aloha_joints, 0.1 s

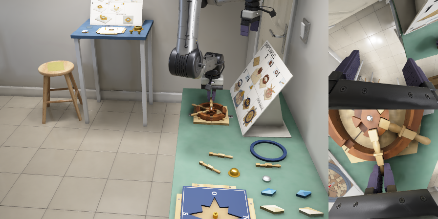R joints -5 17 -68 95 2 -77 -20, 137 -29 48, 0 1 -100, -100 3 0, 8. L joints 5 41 -33 128 38 -103 14, 320 240 279, 0 -1 -100, -56 -83 1, 94. Torso joints 612. Base. Camera 28 -1455 770, -6 87 -49, 100 7 0
[0.082, 0.716, -0.568, 2.227, 0.666, -1.804, 0.243, 1.00, -0.087, 0.299, -1.180, 1.657, 0.032, -1.341, -0.354, 0.09, 0.612, 0.000, 0.000, 0.000]

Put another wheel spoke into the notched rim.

[0.082, 0.716, -0.568, 2.227, 0.666, -1.804, 0.243, 1.00, -0.086, 0.296, -1.181, 1.633, 0.031, -1.320, -0.354, 0.00, 0.612, 0.000, 0.000, 0.000]
